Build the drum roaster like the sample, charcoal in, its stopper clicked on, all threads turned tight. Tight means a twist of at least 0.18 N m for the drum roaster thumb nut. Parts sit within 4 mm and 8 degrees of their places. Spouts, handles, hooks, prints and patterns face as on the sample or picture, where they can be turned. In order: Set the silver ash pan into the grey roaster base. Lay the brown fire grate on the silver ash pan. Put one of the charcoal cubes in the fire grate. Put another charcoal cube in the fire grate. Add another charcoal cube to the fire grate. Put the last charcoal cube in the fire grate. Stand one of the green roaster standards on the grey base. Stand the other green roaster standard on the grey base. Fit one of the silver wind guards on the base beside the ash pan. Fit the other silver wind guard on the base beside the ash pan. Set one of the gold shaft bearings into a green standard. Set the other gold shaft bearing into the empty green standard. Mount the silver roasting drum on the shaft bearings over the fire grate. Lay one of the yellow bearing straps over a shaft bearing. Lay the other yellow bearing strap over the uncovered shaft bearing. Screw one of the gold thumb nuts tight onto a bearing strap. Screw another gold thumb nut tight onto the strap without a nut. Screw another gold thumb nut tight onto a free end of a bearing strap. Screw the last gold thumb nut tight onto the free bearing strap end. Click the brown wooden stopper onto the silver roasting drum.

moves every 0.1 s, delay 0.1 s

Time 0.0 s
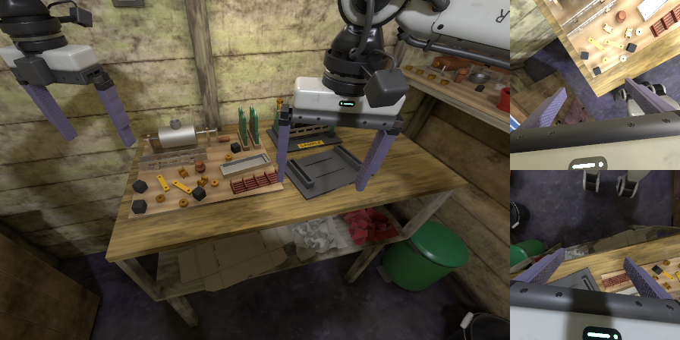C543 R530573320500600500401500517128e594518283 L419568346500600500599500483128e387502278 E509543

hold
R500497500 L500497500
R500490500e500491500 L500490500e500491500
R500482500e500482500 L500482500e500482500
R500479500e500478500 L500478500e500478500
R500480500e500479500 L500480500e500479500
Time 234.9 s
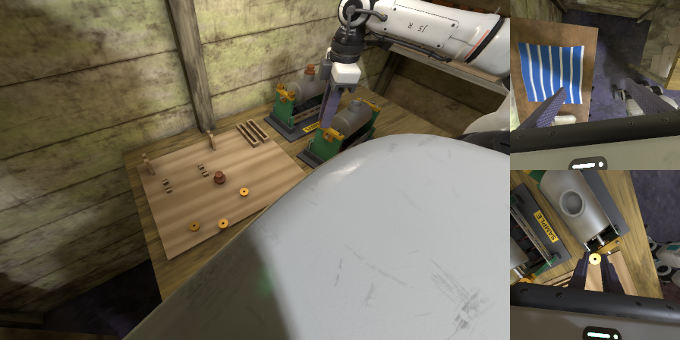C550 R550598375500600500492500400024e605537324 L360565231500600500570500572128e398499166 E454550

R500500500500518500500
R500500500500518500500
R500500500500516500500
R500500500500510500500
hold
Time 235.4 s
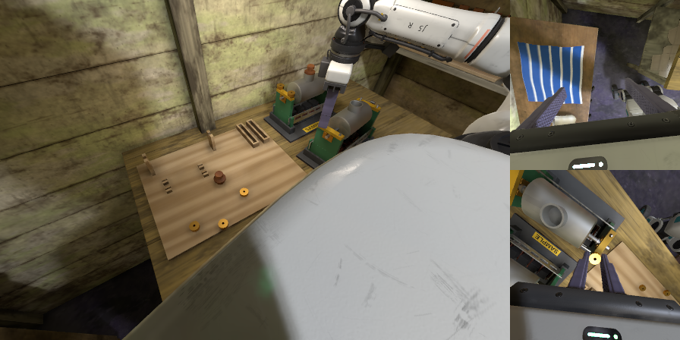C550 R550598375500600500461500408024e605537324 L360565231500600500570500572128e398499166 E454550

hold
R500500500500500500510
R500500500500500500509
hold
hold
R500500500500496500500
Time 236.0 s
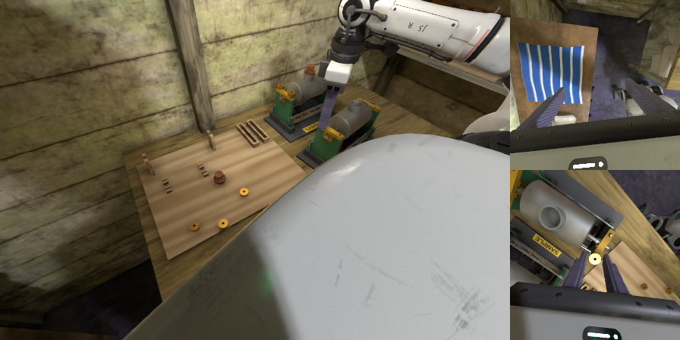C550 R550598375500600500459500409034e605537324 L360565231500600500570500572128e398499166 E454550

R500500500500477500500
R500500500500457500500
R500500500500448500500
R500500500500446500500e501503501
R500500500500445500500
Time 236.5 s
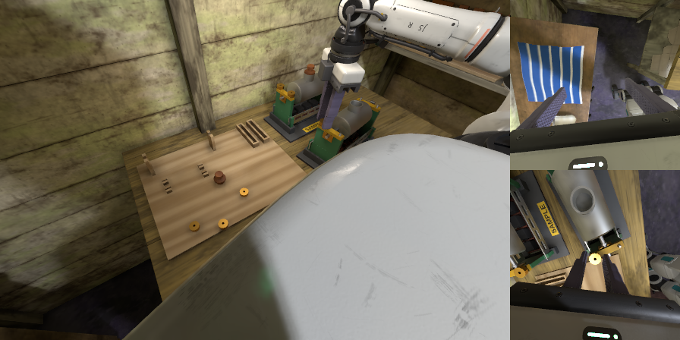C550 R550598375500600500522500402033e605536324 L360565231500600500570500572128e398499166 E454550

R500500500500445500500
R500500500500445500500
R500500500500446500500
R500500500500446500500
R500500500500445501500
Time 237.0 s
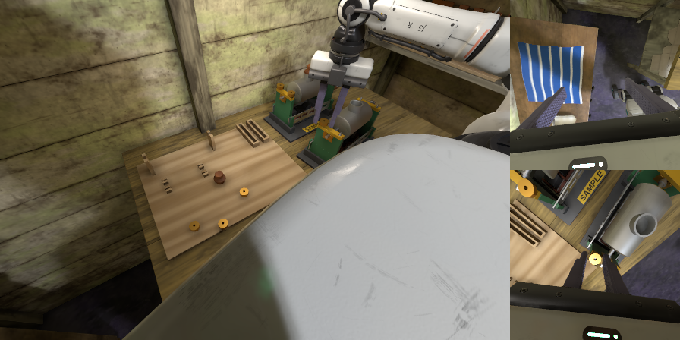C550 R550598375500600500595500468033e605537324 L360565231500600500570500572128e398499166 E454550

R500500500500445501500
R500500500500446500500e501503501
R500500500500446500500
R499500500500446500500
R500500500500446500500
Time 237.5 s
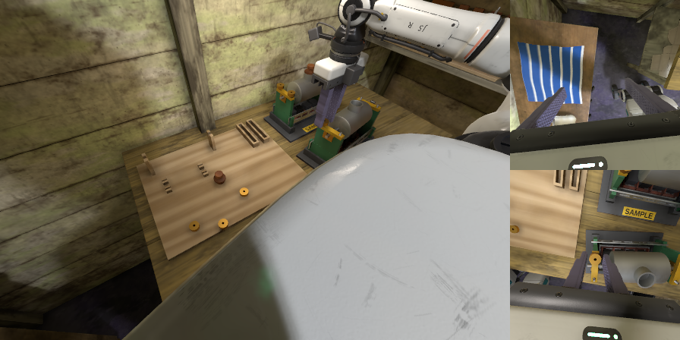C550 R550598375500600500576500565033e605537324 L360565231500600500570500572128e398499166 E454550

R500500500500445500500
R500500500500445500500
R500500500500446500500
R500500500500446500500
R500500500500445500500e500503500 Le499500500
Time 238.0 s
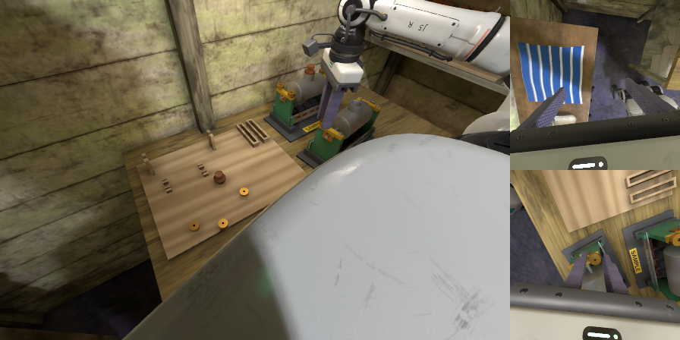C550 R550598375500600500484500599033e605536324 L360565231500600500570500572128e398499166 E454550

R500500500500445500500
R500500500499446500500
R500501500499446500500
R500500500500446500500
R500500500500445500500
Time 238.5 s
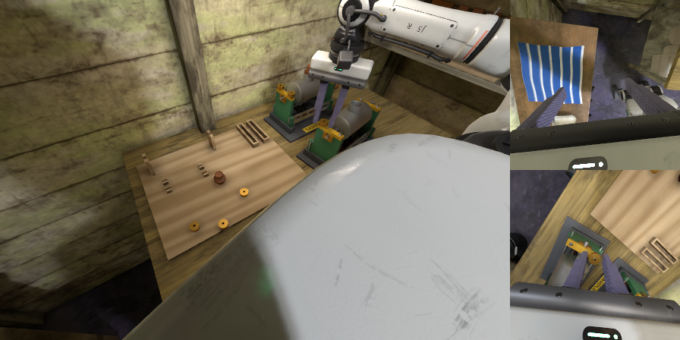C550 R550598375500600500407500537033e605537324 L360565231500600500570500572128e398500166 E454550

R500500500500445500500
R500500500500446500500
R501500500500450500500
R500500500500468500500e501503501
hold
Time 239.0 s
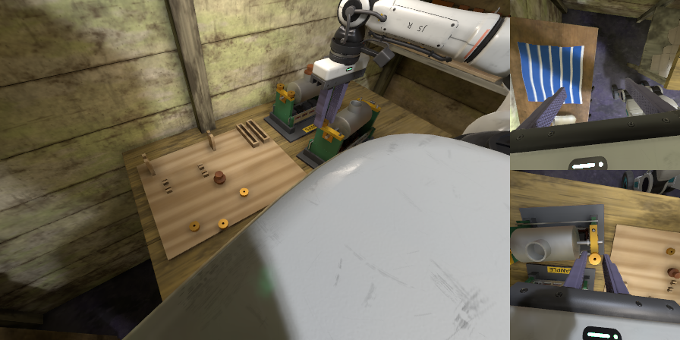C550 R550598375500600500417500445033e605537324 L360565231500600500570500572128e398500166 E454550

hold
R500500500500500500485
hold
hold
hold
hold
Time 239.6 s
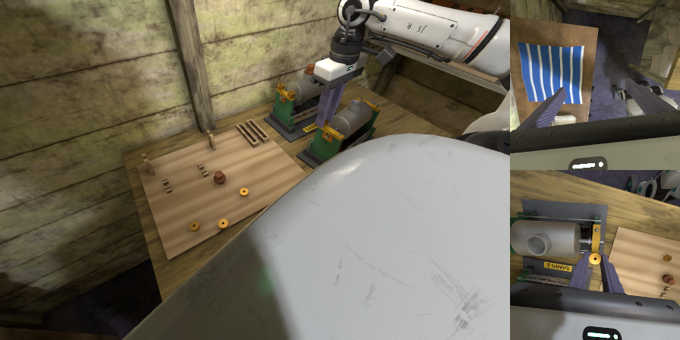C550 R550598375500600500419500441024e605537324 L360565231500600500570500572128e398500166 E454550

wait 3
R500500500500523500500
R500500500500546500500
R500500500500554500500
R500500500500554500500
R500500500500554500500
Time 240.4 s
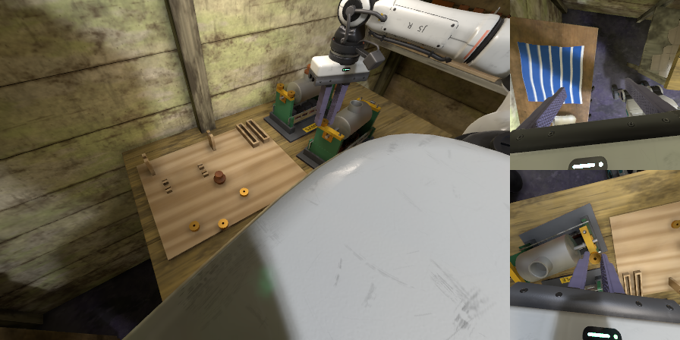C550 R550598375500600500400500492024e605537324 L360565231500600500570500572128e398500166 E454550

R500500500499554500500
R500500500499555500500e500503502
R499500500500555500500
R499500500500554500500
R500500500500554500500
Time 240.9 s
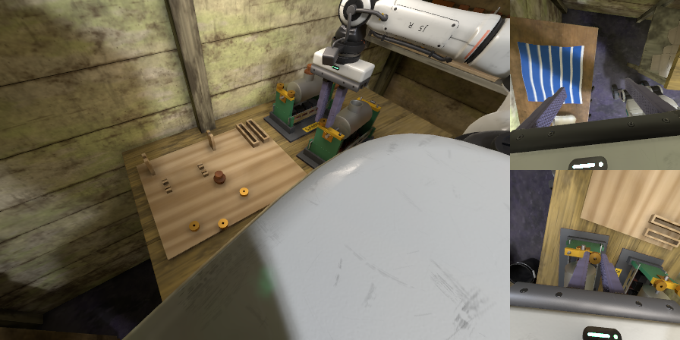C550 R550598375500600500441500581024e605537324 L360565231500600500570500572128e398500166 E454550

R500500500500555500500
R499500501500555500500
R499500501499554500500
R499500501500554500500
R499500500500555500500e500502501
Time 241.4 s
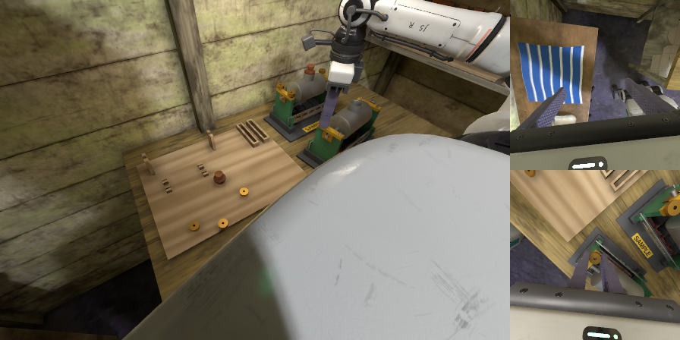C550 R550598375500600500539500592024e605536324 L360565231500600500570500572128e398500166 E454550

R499500501500555500500
R499499501500554500500
R499499501500554500500
R500500501500555500500
R500499501500555500500
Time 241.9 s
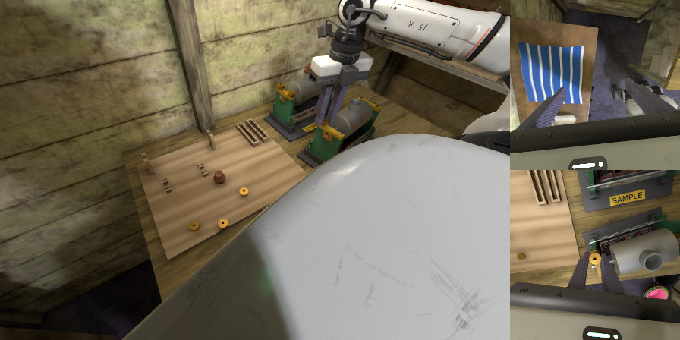C550 R550598375500600500599500515024e605536324 L360564231500600500570500572128e398500166 E454550

R500499501500555500500
R499499500500554500500e500503501 Le499500500
R499499500501554499500
R499499500500554499500
R500499500500555500500
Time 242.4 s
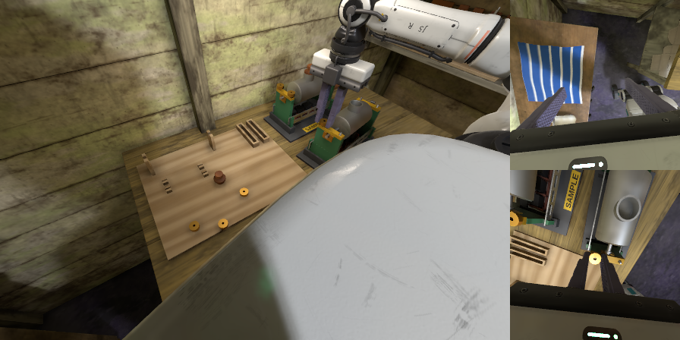C550 R550598374500600500563500423024e605537324 L360565231500600500570500572128e398500166 E454550

R500499500500555500500
R500499500500555500500
R500500500500484500500
R500500500500461500504
hold
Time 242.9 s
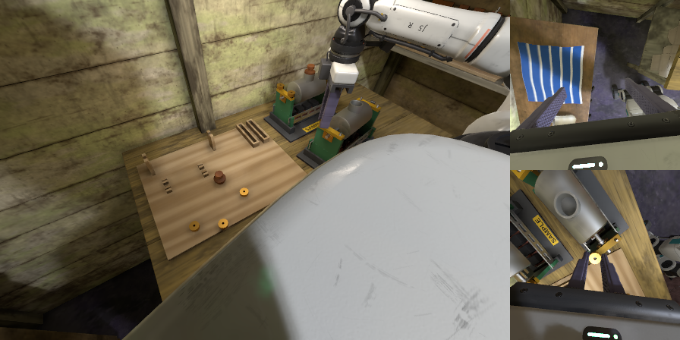C550 R550598375500600500501500400026e605536324 L360565231500600500570500572128e398500166 E454550

hold
R500500500500499500504
R500500500500502500500
R500500500500509500500
R500500500500518500500
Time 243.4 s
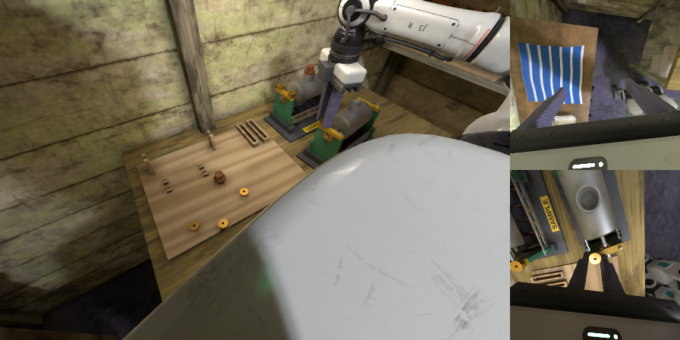C550 R550598375500600500519500402025e605536324 L360565231500600500570500572128e398500166 E454550

R500500500500524500500
R501500500500523500500
R501500500500514500500
hold
hold
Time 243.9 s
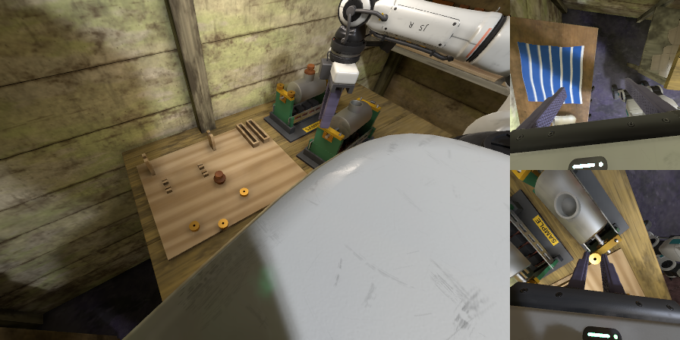C550 R550598375500600500488500401025e605536323 L360565231500600500570500572128e398500166 E454550

R500500500500501500510
hold
hold
R500500500500500500500
hold
R500490500
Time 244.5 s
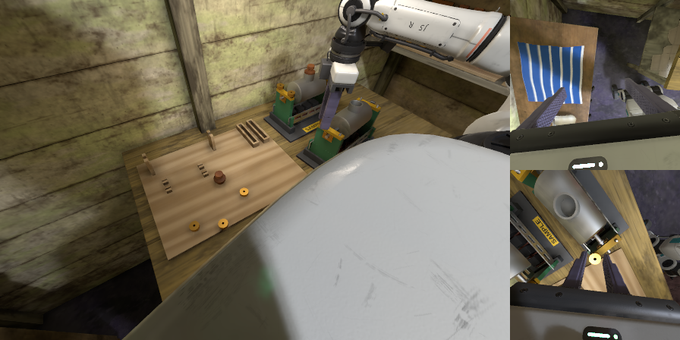C550 R550598375500600500487500401035e605536323 L360565231500600500570500572128e398500166 E454550

R499478499500500500506
R493480495500494500500
R485491490500487500500
R481502488500483499500
R480509487500482499500
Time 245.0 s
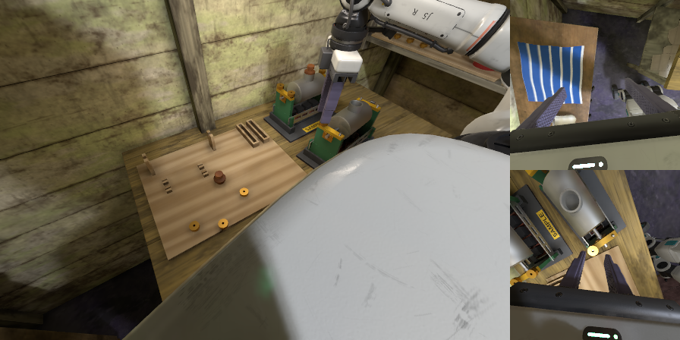C550 R547591373500600500496500400041e604536325 L360565231500600500570500572128e398500166 E454550

R479512486499482500500
R479513486499482501500
R479513486500482501500
R480513486500482500500
R479513487500482500500
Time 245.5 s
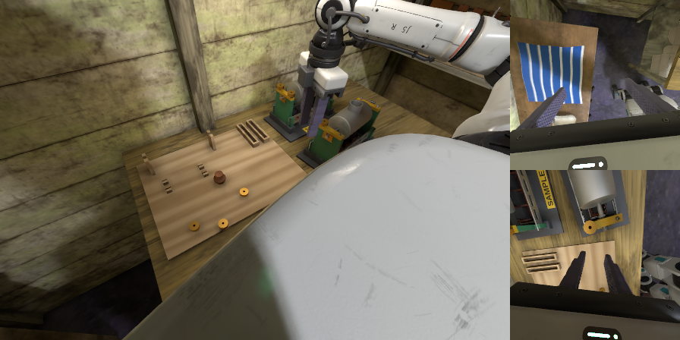C550 R535597365500600500530500405041e600537328 L360565231500600500570500572128e398500166 E454550

R479513487500482500500
R479513487500482500500
R479513486500482500500
R480513487500482500500
R479513487500482501500
